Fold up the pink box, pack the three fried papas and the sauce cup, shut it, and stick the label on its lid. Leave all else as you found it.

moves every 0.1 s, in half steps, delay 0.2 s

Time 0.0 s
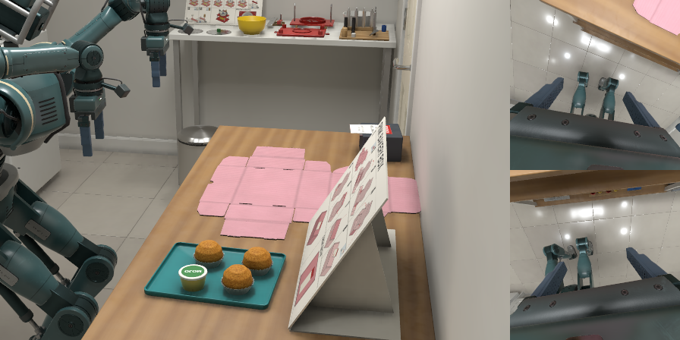C522 R411648645500600499496499400110e352591598 L439632737500600499496499400110e407589803

hold
R500496500 L500494500
R500482500e500482500 L500482500e500482500
R500466500e500464500 L500466500e500464500
R500454500e500456500 L500454500e500456500
R500450500e499456501 L500450500e499456499
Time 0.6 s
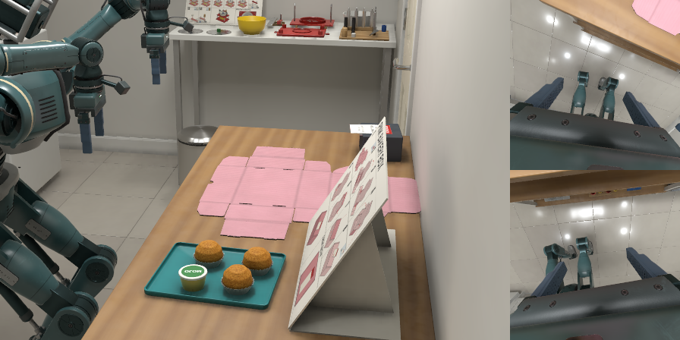C522 R411645645500600499496499400110e352589598 L439629737500600499496499400110e407588803

R500452500e499458501 L500452500e499458499
R500458500e500460500 L500458500e500460500
R500462500e500460500 L500462500e500460500
R500468500e501462499 L500468500e501462501
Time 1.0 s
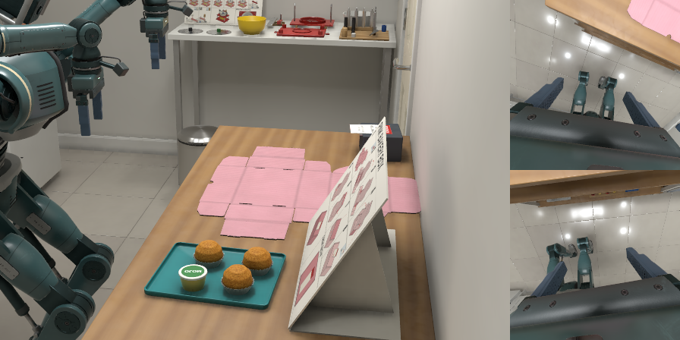C522 R411633645500600499496499400110e352578598 L439617738500600499496499400110e407576803

R500482500e503472497 L500482500e503472503
hold
hold
hold
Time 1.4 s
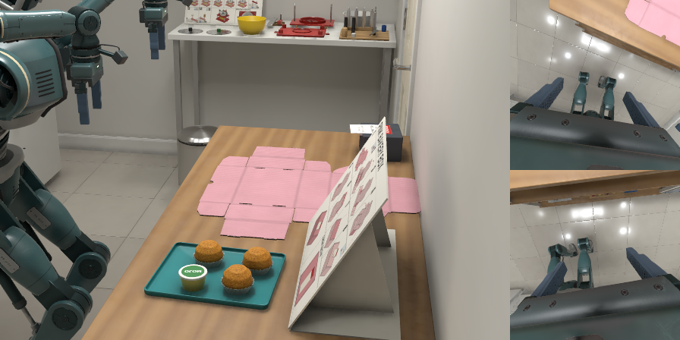C522 R411629645500600499496499400110e352572598 L439613737500600499496499400110e407570804

hold
hold
B504499498
B514496495
B528491490
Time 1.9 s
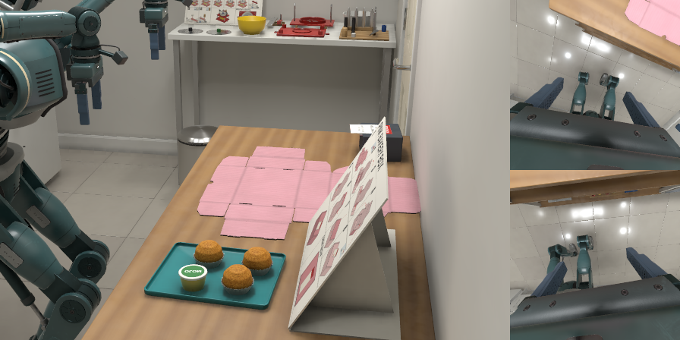C522 R411629645500600499496499400110e352572598 L439613737500600499496499400110e407570804

B541487485
B550484481
B554482479
B555482479
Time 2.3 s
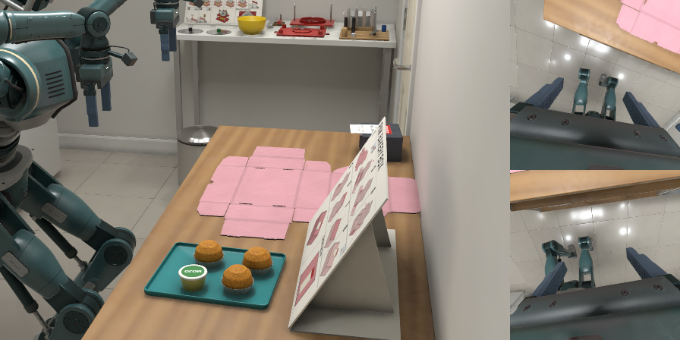C522 R419629639500600499493499400110e360572593 L450613731500600499493499400110e420570798

B553483480
B547485482
B537488486
B524492490
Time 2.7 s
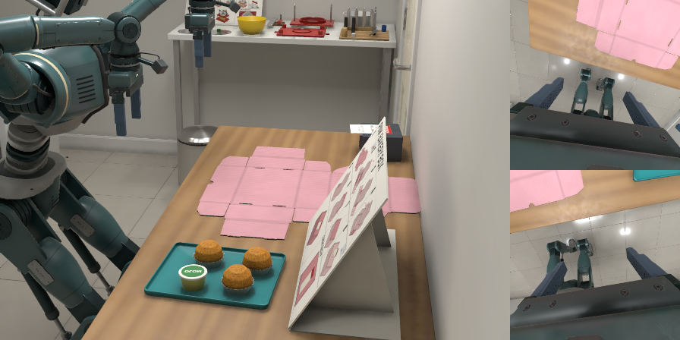C522 R438629625500600499487499401110e375572583 L474613714500600499487499401110e449570783

B511497495
hold
hold
hold
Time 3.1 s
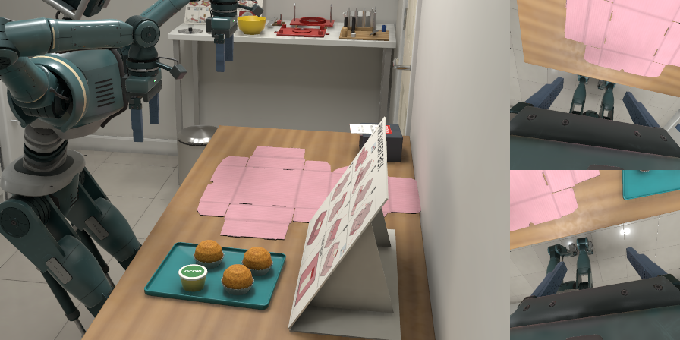C522 R447629617500600500484500401110e383572578 L486613706499600500484499401110e462570775

hold
hold
hold
hold
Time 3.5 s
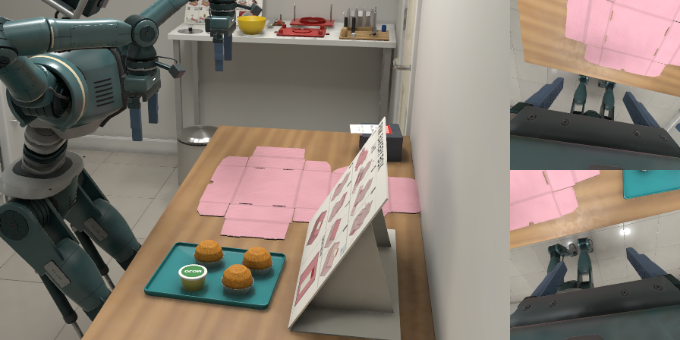C522 R446629618500600499484499401110e382572578 L485613706500600499484499401110e462570776

R501500499500502500500
R503498495503506497500
R508494488507512496500
R511492479512518495500
R514492474516524494500
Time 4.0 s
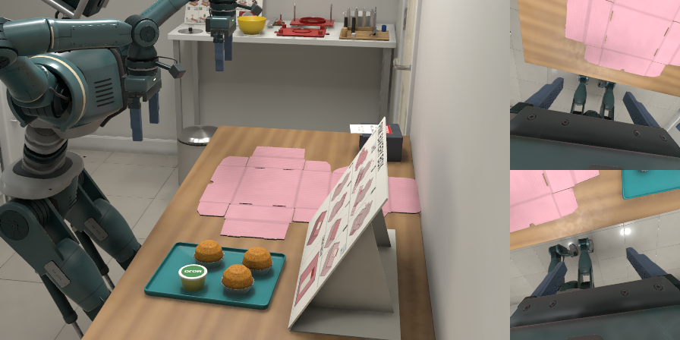C522 R446629617501600500482500402110e382572578 L486613706500600499484499401110e462570776

R518492466519532491500e474538480
R519492459525538492500e471544480
R521494454529540493500
R526502450533542495500
